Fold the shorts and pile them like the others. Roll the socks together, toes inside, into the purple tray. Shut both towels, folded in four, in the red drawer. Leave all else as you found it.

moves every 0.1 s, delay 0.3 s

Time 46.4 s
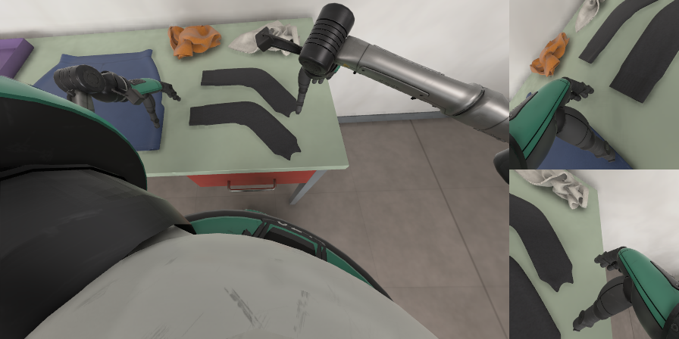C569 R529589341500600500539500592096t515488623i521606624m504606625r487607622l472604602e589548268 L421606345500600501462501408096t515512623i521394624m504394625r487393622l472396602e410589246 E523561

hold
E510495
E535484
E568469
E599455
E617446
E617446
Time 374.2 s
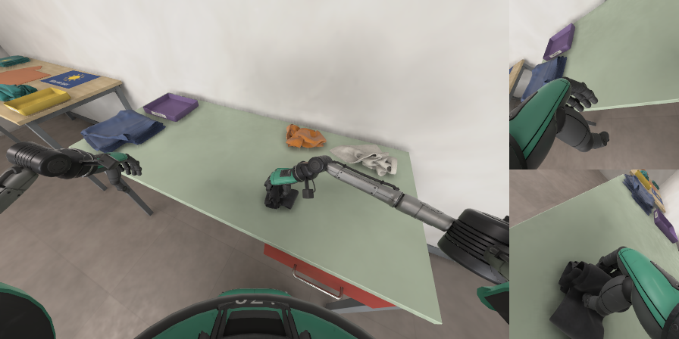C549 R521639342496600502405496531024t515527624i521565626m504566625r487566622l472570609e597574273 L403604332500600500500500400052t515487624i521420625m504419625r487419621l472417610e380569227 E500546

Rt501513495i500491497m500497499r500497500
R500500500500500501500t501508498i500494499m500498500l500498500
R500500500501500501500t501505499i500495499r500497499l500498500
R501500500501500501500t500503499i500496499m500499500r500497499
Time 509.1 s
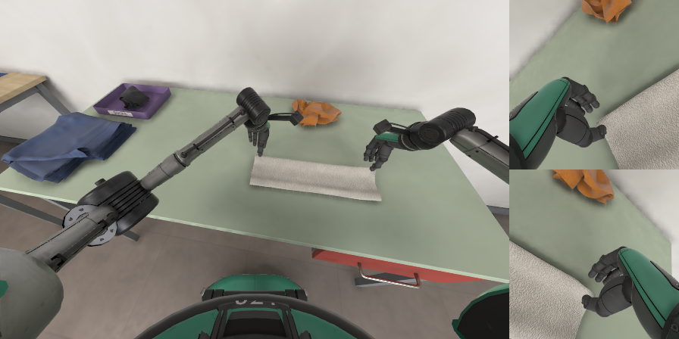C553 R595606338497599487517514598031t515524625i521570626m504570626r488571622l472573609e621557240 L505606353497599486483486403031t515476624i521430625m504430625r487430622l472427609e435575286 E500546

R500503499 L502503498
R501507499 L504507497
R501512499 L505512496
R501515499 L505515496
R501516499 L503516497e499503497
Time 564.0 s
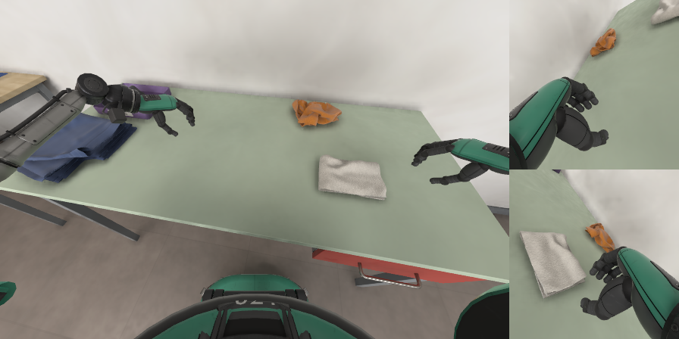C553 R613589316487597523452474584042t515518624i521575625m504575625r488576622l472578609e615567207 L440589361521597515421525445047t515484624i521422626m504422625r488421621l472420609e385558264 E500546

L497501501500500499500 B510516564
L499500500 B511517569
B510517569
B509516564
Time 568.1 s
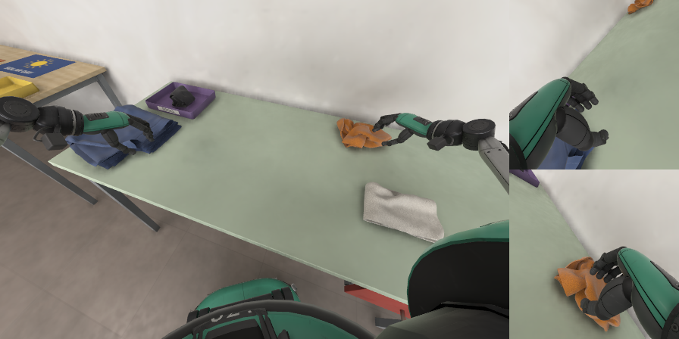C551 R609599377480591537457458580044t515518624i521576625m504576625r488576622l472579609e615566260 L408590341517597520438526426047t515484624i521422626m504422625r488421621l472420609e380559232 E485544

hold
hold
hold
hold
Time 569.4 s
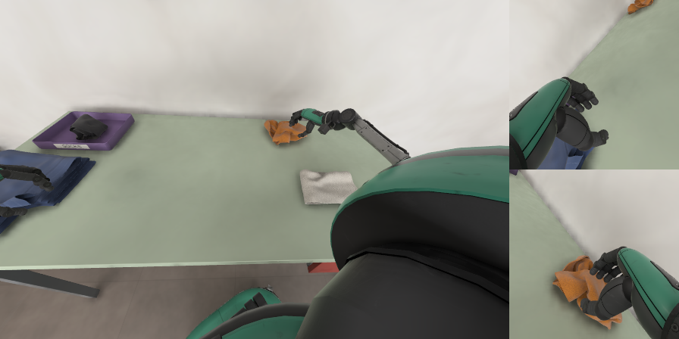C547 R551600404474590534446457572044t515517624i521576625m504576625r488577622l472579609e601566292 L376591305509597524466526410047t515484624i521422626m504422625r488421621l472420609e385560193 E466541

R484501499502516501500e481539492
R485500500502518501500e471547492
R485502501502519501500
R485503502502518500500
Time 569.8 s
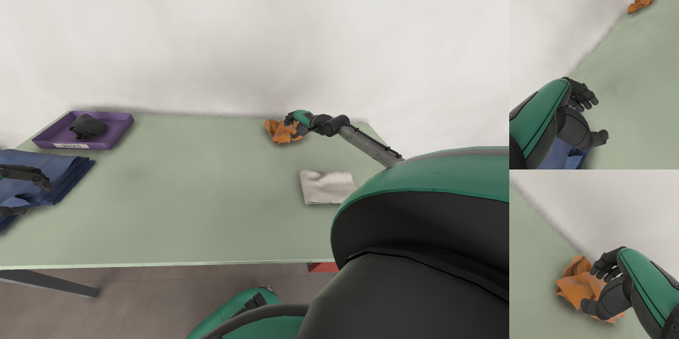C547 R544601404482589542464454581044t515517624i521576625m504576625r488577622l472579609e603565290 L376591305509597524466526410047t515484624i521422626m504422625r488421621l472420609e385560193 E466541

R485505503502518500500
R485506504502518500500
R486506505501517499500
R488506505501515499500
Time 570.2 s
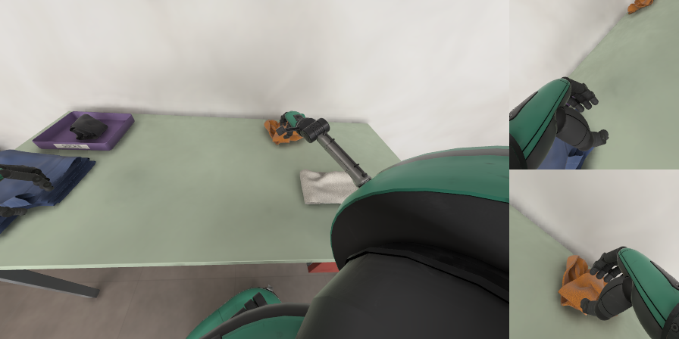C547 R538602404492588547487452587044t515517624i521576625m504576625r488577622l472579609e590584288 L376591305509597524466526410047t515484624i521422626m504422625r488421621l472420609e385560193 E466541

R490505504501511499500
R493505502500508500500
R496502502500505500500
hold
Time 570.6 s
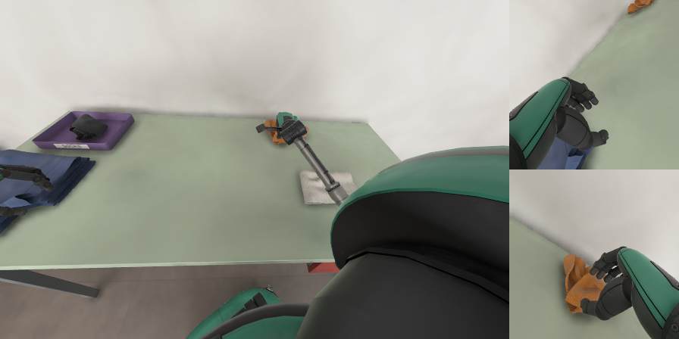C547 R533605406504587549507451587044t515517624i521576625m504576625r488577622l472579609e573594289 L376591305509597524466526410047t515484624i521422626m504422625r488421621l472420609e386560193 E466541

hold
hold
hold
hold
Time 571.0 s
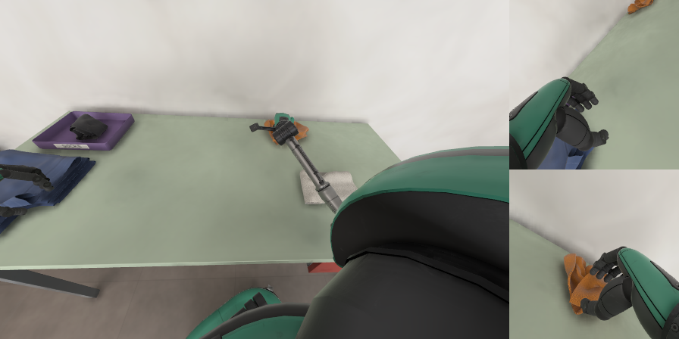C547 R531606407507587549512451586044t515517624i521576625m504576625r488577622l472579609e567596290 L376591305509597524466526410047t515484624i521422626m504422625r488421621l472420609e385560193 E466541

R501499500
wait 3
Re507496503
Re518489508
R500500500e526482512
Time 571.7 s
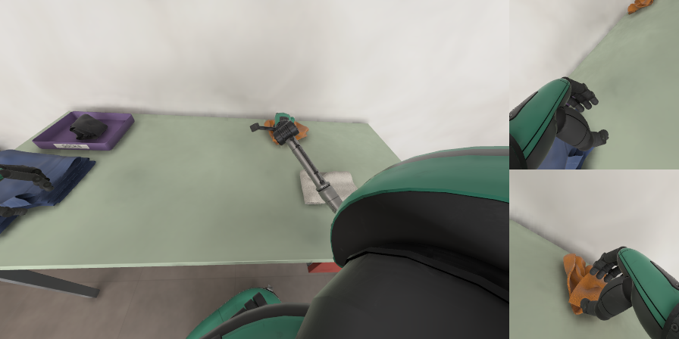C547 R532605407507587549512451586044t515517624i521576625m504576625r488577622l472579609e568595290 L376591305509597524466526410047t515484624i521422626m504422625r488421621l472420609e385560193 E466541

Re527478513
R500500499e526476514
R500500499e523475514
Re520474514
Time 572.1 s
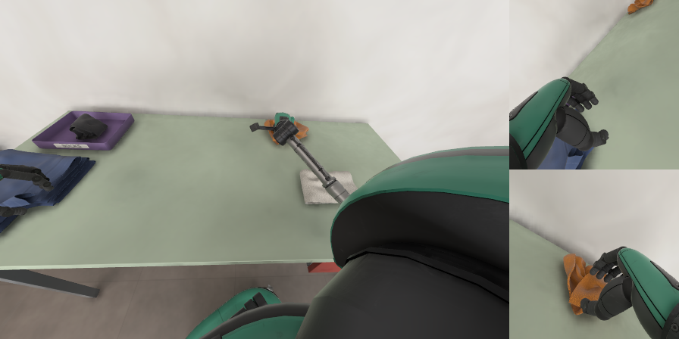C547 R532605407507587549512450586044t515517624i521576625m504576625r488577622l472579609e574591293 L376591305509597524466526410047t515484624i521422626m504422625r488421621l472420609e386560193 E466541

R500500500e514480510
hold
hold
hold
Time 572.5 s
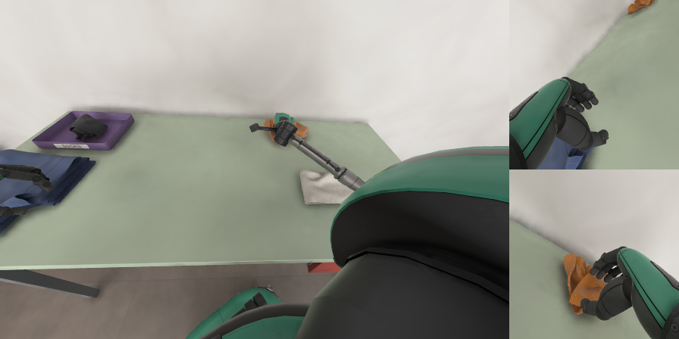C547 R532605407507587549512450586044t515517624i521576625m504576625r488577622l472579609e583581298 L376591305509597524466526410047t515484624i521422626m504422625r488421621l472420609e386560193 E466541

R502505502498500500500
R503511503497500500500
R502514504496500501500
R502513505496500501500
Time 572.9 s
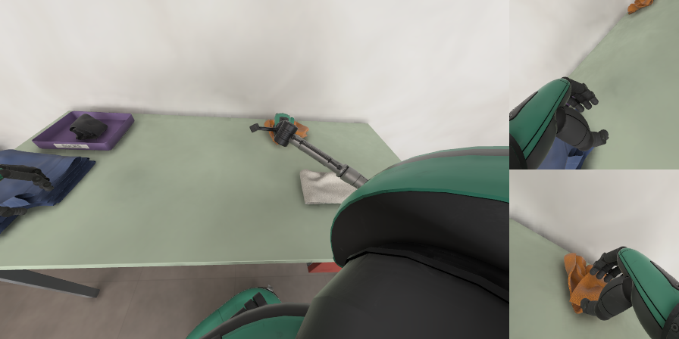C547 R532605407507587549512450586044t515517624i521576625m504576625r488577622l472579609e585579300 L376591305509597524466526410047t515484624i521422626m504422625r488421621l472420609e386560193 E466541

R501513506
R500512506
R500508504
hold
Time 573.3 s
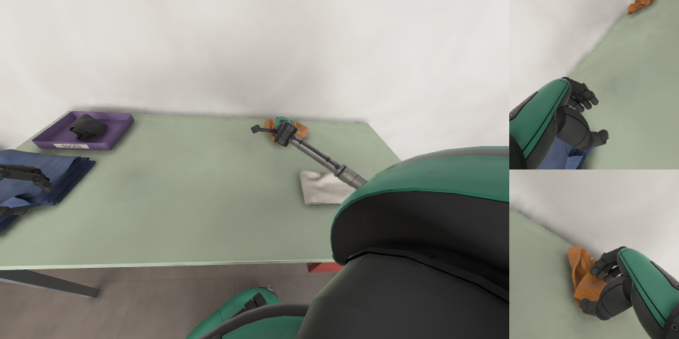C547 R533611409506590544512456589044t515517624i521576625m504576625r488577622l472579609e583580300 L376591305509597524466526410047t515484624i521422626m504422625r488421621l472420609e385560193 E466541

hold
hold
Rt500505500i500496500m500496500r500495500l500494500
R500500500499500500500
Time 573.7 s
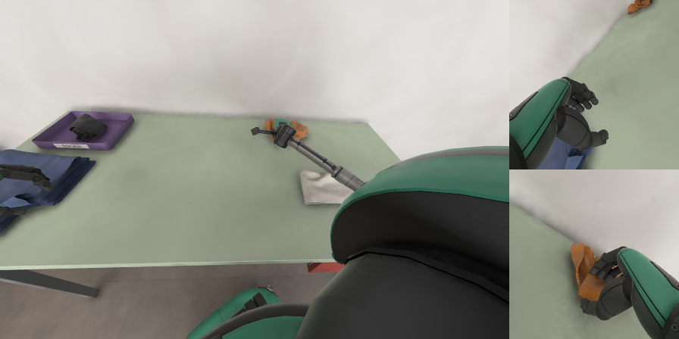C547 R533614410506590544512456589044t515517624i521576625m504576625r488577622l472579609e582581301 L376591305509597524466526410047t515484624i521422626m504422625r488421621l472420609e385560193 E466541

Ri500496500m500496500r500495500l500494500
R500500500t500503500i500496500m500496500r500494500l500494500
R500501500t500503500m500496500r500494500l500495500
R500501500501500500500t500503500i500496500m500496500r500494500l500495500
Rt500504500i500497500m500496500r500494500l500495500
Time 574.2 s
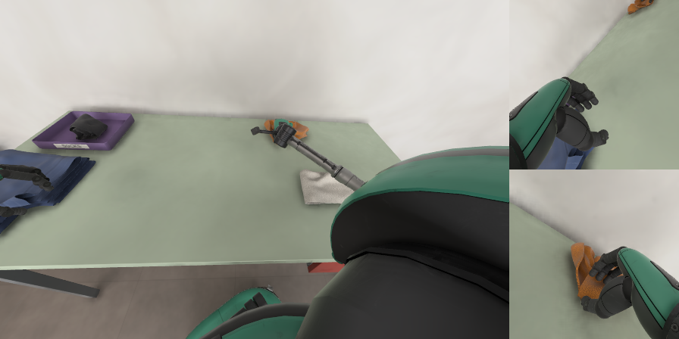C547 R533614410506590543512456589035t515522624i521572625m504572625r488572622l472573609e582581301 L376591305509597524466526410047t515484624i521422626m504422625r488421621l472420609e386560193 E466541

R500500500501500500500t500504500i500497500m500496500r500494500l500495500
R500500501502500500500t500504500i500497500m499496500r500494500l501495500
Rt500504500i500497500m499496500r500494500l501495500
R500501500501500500500t500504500i500497500m500496500r500494500l500495500
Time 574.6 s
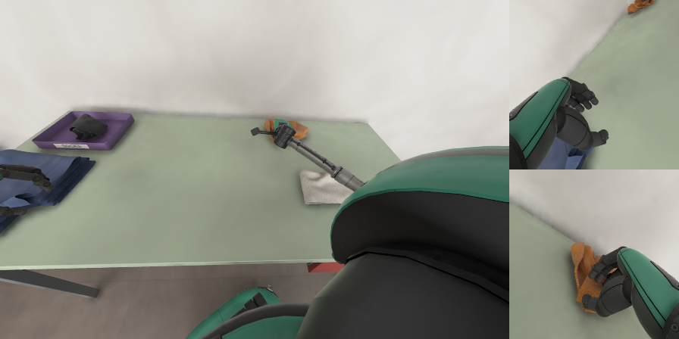C547 R533615410506590544512456589027t515525624i521567625m505567625r488565622l472566609e581581301 L376591305509597524466526410047t515484624i521422626m504422625r488421621l472420609e385560193 E466541

R500501499502500499500t500504500i500497500m500496500r500494499l500495500
R500501499503500499500t500504500i500496500m500496500r500494499l500495500
R500500500503500500500t500504500m500496500r500494500l500495500
R500500500504500500500t500504500i500496500m500495500r500495500l500495500
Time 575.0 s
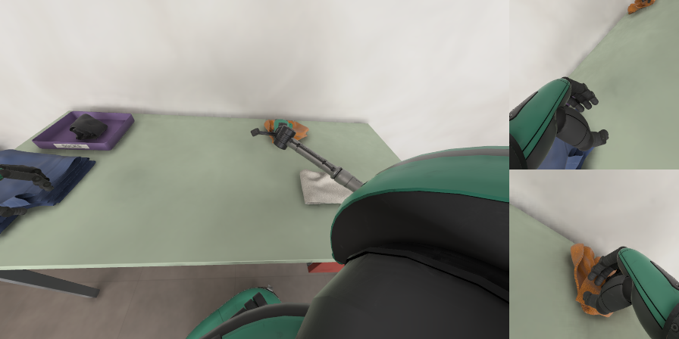C547 R533615411506589545512454588019t515530624i521564625m504563625r487558622l473560609e581581300 L376591305509597524466526410047t515484624i521422626m504422625r488421621l472420609e385560193 E466541

R500501500504500499500t500505500i500496500m500495500r500495500l500495500
Rt499505500i500496500m500495500
R500500500501500500500t499505500i500496500m500495500
Rt500505500i500496500m500495500
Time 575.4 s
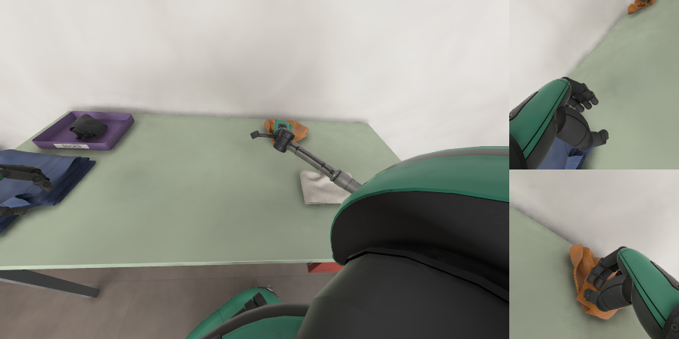C547 R533615411507587549512451586009t515534624i521560625m504558625r487551622l472554609e581582299 L376591305509597524466526410047t515484624i521422626m504422625r488421621l472420609e385560193 E466541

Rt500506500i500496500m500494500
Rt500507499i500495500
Rt500507499i500495500
Ri500494499m501496498
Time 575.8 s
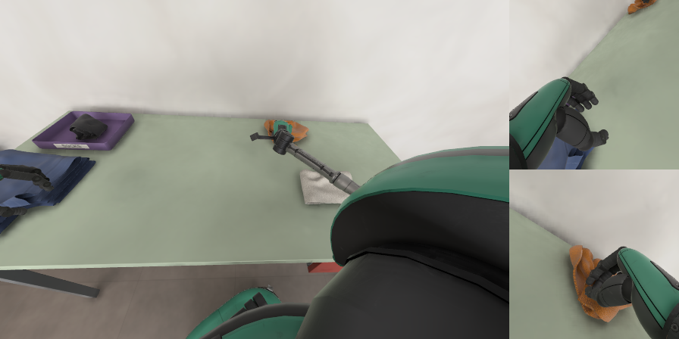C547 R532615411507585552511448585000t515539625i521554625m504552626r487547622l472549609e581583298 L376591305509597524466526410047t515484624i521422626m504422625r488421621l472420609e386560193 E466541

Rt501513495i499492497m501494497
R500496498t504530486i498484493m501491495
R500491497t506543474i497476487m501488492
R498486495500499500500t507542474i497475487m502488493
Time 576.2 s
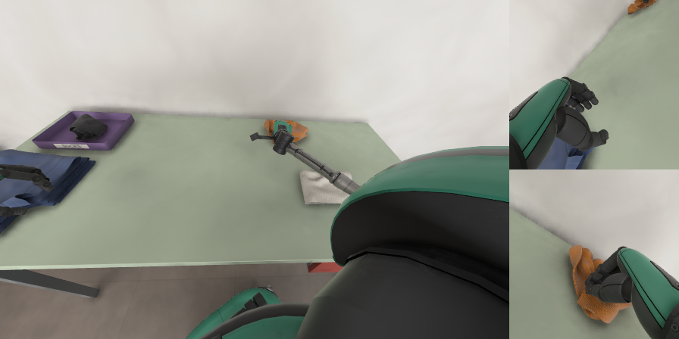C547 R532615411507585552511448585000t515542626i521552626m504548626r487547622l472549609e581583298 L376591305509597524466526410047t515484624i521422626m504422625r488421621l472420609e385560193 E466541

R496482492499498500500t507539475
R494481488497496500500e512488502
R491482485495493500500e516485502
R489486483494491500500e515485502
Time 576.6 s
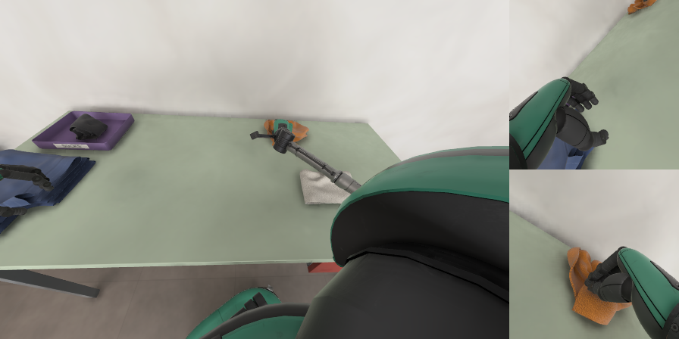C547 R532612409507585552511448585000t514549623i522552626m504546625r487547622l472549609e582582298 L376591305509597524466526410047t515484624i521422626m504422625r488421621l472420609e385560193 E466541

R488490483494491500500t501494501i499499499m501505500r500504500l500503500e512487501
R489492485495493500500
R491495488496495501500t500494501i500498500m500504501l500503500
R494498492497497501500t502518491i499485495m500497499
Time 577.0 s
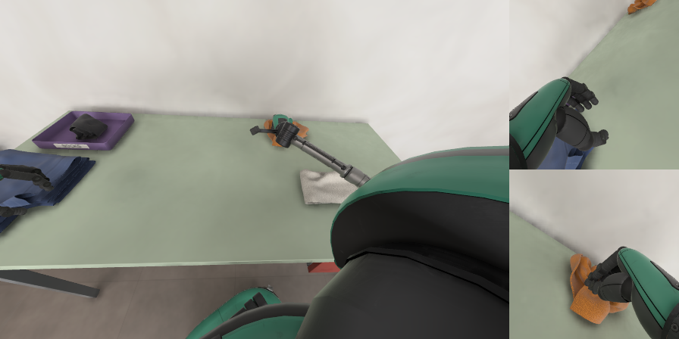C547 R528605404502588547503453588000t514550623i522552626m503546625r487547622l472549609e588577299 L376591305509597524466526410047t515484624i521422626m504422625r488421621l472420609e385560193 E466541

Rt501514493i499487495m500498499
Rt500502498i498495498m500502500
R500500500t499496501i498499500m500503501
Rt499498500i499497499
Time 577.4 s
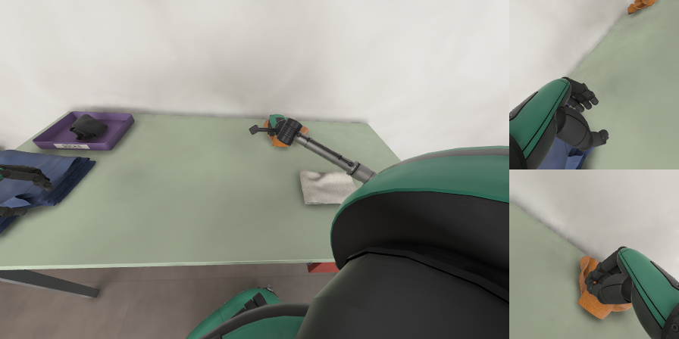C547 R524603399498591542497458590000t515546623i522554627m504548624r487551622l472553609e591574299 L376591305509597524466526410047t515484624i521422626m504422625r488421621l472420609e386560193 E466541

R501500501500501500500t499495501i500499500m499505502r500503500l500503501
R503501503500502500500t499484502i501511502m499511502r500513501l499509501
R505503504500505500500t499473502i500520501m498522503r500522500l500521500
R506504506500507500500t500475500i499521499m500520500r500517500
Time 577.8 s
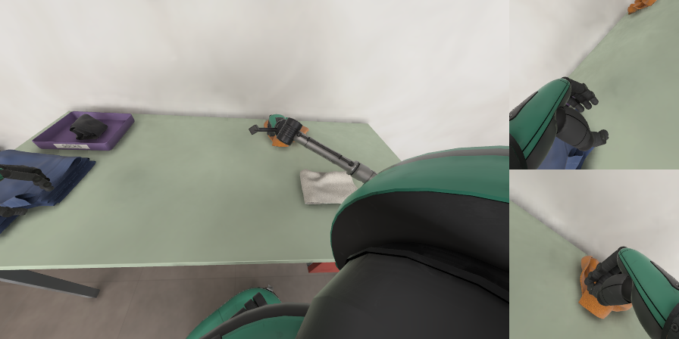C547 R524603398498591542497458591000t515546622i523553626m504548624r487551622l472553609e591574299 L376591305509597524466526410047t515484624i521422626m504422625r488421621l472420609e386560193 E466541

R506505507500508500500i498511498m501514499r500510499
R507506507500509500500t500494500i499507498m501508499r500506500l501507499
R507506506501509500500r500504500
R506507506501509499500
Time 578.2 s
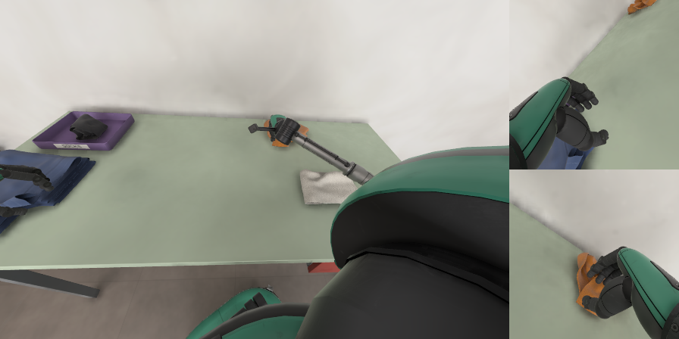C547 R526605400501591542504458591037t514520624i523573627m503571626r487572622l472573610e589576299 L376591305509597524466526410047t515484624i521422626m504422625r488421621l472420609e385560193 E466541

R505508506500508499500t501501500i499500500
R504508506501507500500m501500499
R504509506501507500500t501501500
R503511505501507500500
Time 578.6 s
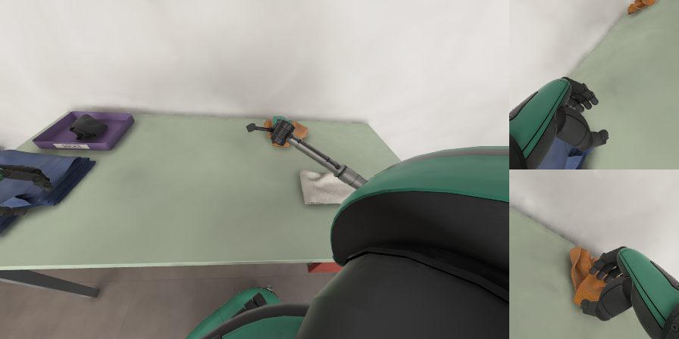C547 R529608403507591542515458589045t514517624i522577626m503576626r487576622l473578609e584579300 L376591305509597524466526410047t515484624i521422626m504422625r488421621l472420609e385560193 E466541

R503511504501506500500
R502511503501505500500
R501510503501504499500
R501510503
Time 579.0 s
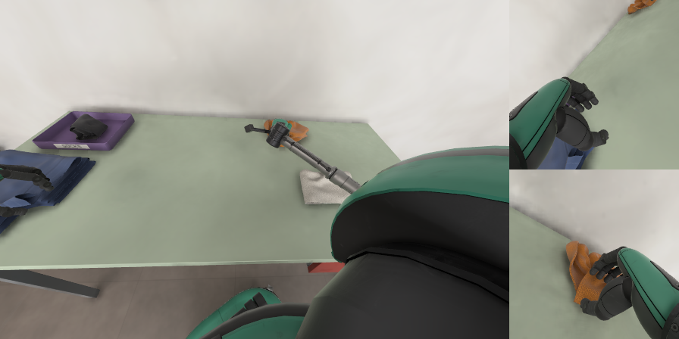C547 R531612405511590542524457587043t515518624i521576626m504576625r487576622l473578609e579582301 L376591305509597524466526410047t515484624i521422626m504422625r488421621l472420609e385560193 E466541

R500507502500500500500
R501505501
R501503501
hold
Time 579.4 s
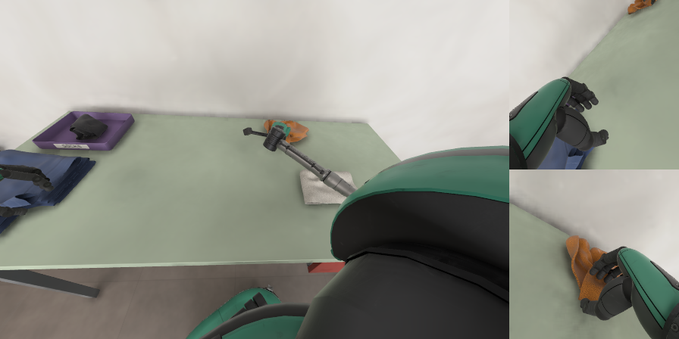C547 R532616407514590542527456586043t515518624i521576626m504576625r487576622l473578609e576585301 L376591305509597524466526410047t515484624i521422626m504422625r488421621l472420609e386560193 E466541

R500501500
hold
Ri500498500r500499500l500498500
R500501500498500500500t500504500i500493499m500496500r500495500l500494500
R500502500496500501500
R500502500496500502500i500494500m500496501r500494500l500494500
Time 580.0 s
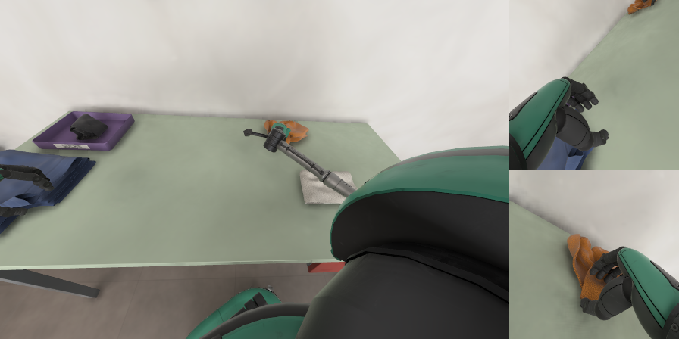C547 R532617407513590542527456586043t515518624i521576626m504576625r487576622l473578609e576585301 L376591305509597524466526410047t515484624i521422626m504422625r488421621l472420609e386560193 E466541

R500502499t500503500i500496500m500496500r500494500l500495500
R500501499499500500500i500496500m500495500r500494500l500495500
R499501498t500503501i500495500m500495500r500494500l500495500
R499502499499500500500i500495500m500495500r500494500l500495500
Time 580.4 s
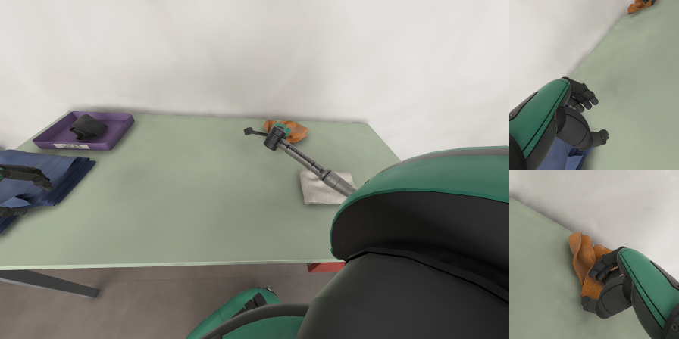C547 R532618407512592538528460588033t515522624i521569625m504572625r487571622l473572609e575585301 L376591305509597524466526410047t515484624i521422626m504422625r488421621l472420609e386560193 E466541

R500502499t500504500i500495500m500495500r500494500l500496500e502498502
R500502499t500505500i500495500m500495500r500494500l500496500
R500502499499500500500t500505500i500495500m500495500r500494499l500496500
R500502499t500504500i500495500m500495500r500493499l500496500
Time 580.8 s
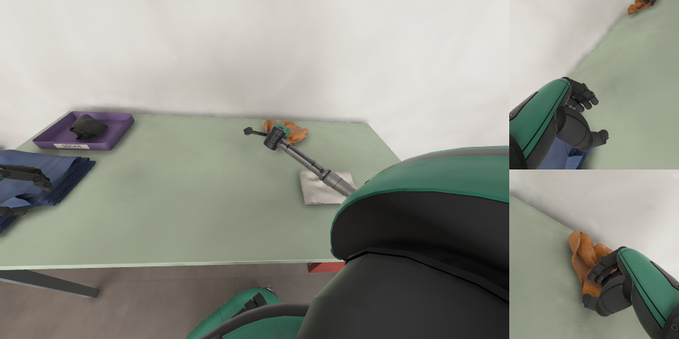C547 R531618406512592537528461588023t515526624i521563625m504566625r487564622l473565609e575585301 L376591305509597524466526410047t515484624i521422626m504422625r488421621l472420609e386560193 E466541

R500502499499500501500t500504500i500495500m500495500r500494499l500496500
R500502499499500501500t500505500i500494500m500495500r501494500l500496500
R500502499t500505500i500494500m500495500r501494500l500496500
R500502499498500500500t500506500i500493499m500494500r501494500l500496500
